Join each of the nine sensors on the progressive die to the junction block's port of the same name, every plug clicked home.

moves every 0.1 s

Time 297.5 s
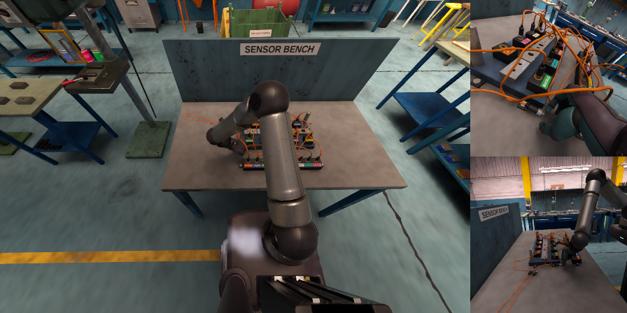C558 R508683377500597526600500501010t515529625i515564625m506544575r490540566l478539560e524564329 E500557

hold
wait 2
R503502500
R504506501
R505509501
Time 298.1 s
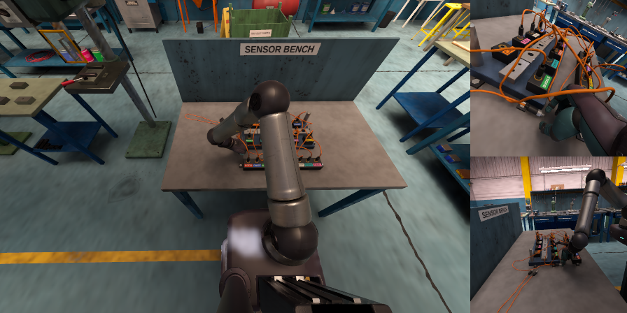C558 R508683378500597526600500501010t515529625i515564625m506544575r490540566l478539560e524565330 E500557

R503510501
R501507501
R500504500
R498501500
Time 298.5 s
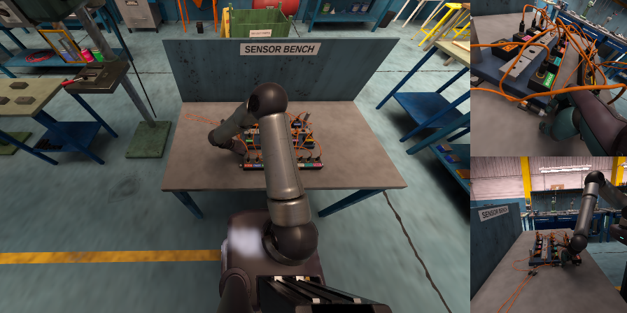C558 R509687378500597526600500501010t515529625i515564625m506544575r490540566l478539560e524567331 E500557

R496500500
R493500501
R491500503t500499500
R490500505
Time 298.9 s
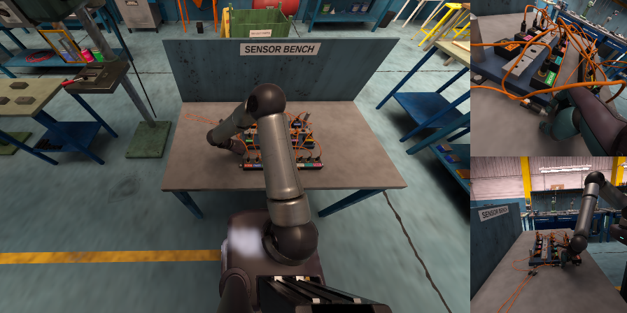C558 R507687379500597526600500501009t515530624i515564625m506544575r490540566l478539560e523568332 E500557

R489500507
R488500510t500498500
R487499512
R485499512
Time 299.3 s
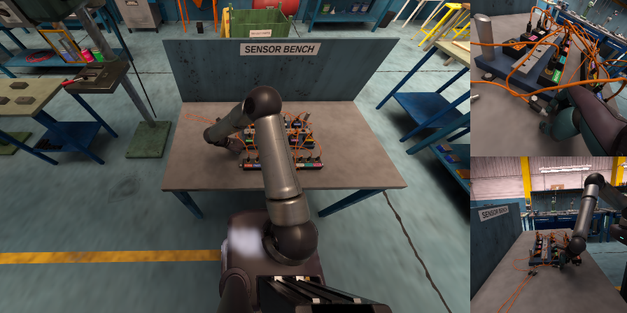C558 R503687382500597526600500501010t515529624i515564625m506544575r490540566l478539560e521570333 E500557

R483499510t500498500
R483499507t500499500
R485499504
R490499502t500501500
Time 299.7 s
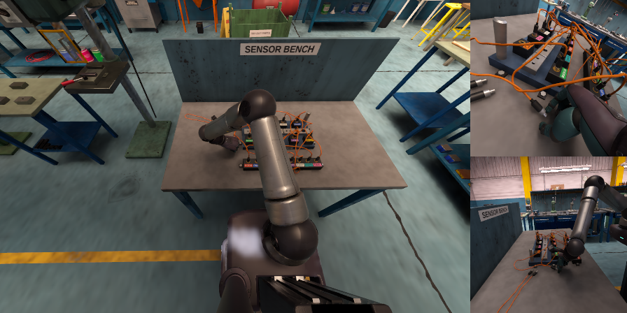C558 R497687385500597525600500501011t515528624i515564625m506544575r490540566l478539560e518573333 E500557

R494499501
hold
hold
hold
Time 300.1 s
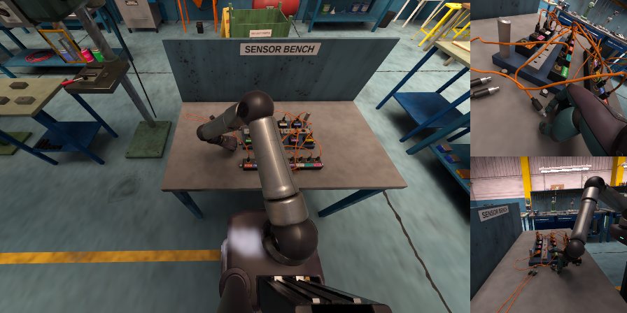C558 R495687386500597526600500501010t515529624i515564625m506544575r490540566l478539560e517574333 E500557

hold
R501489499
R501480499499501500500
R501477500496503500500
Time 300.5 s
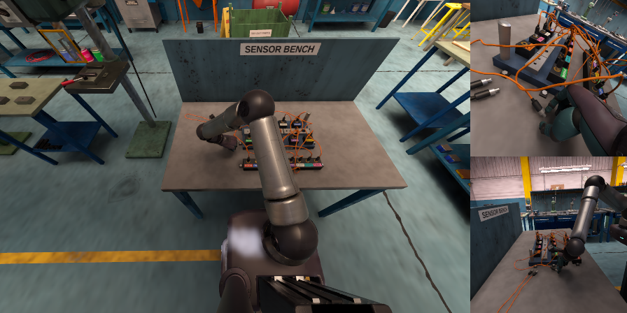C558 R495685386500597526600500501010t515529624i515564625m506544575r490540566l478539560e518572333 E500557

R502480500492505500500
R501484502490507501500
R502485503489507501500
R501486503488508501500
